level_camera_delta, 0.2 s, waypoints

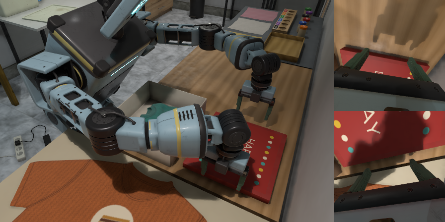R 161 628 446, 0 100 1, 87 1 -49, 100. L 333 627 750, -1 100 -3, 87 -1 -49, 100. Base. Camera 683, 0 64 77, 100 0 0

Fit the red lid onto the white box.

R502514501500500499500 L500514498500500500500 B500500500
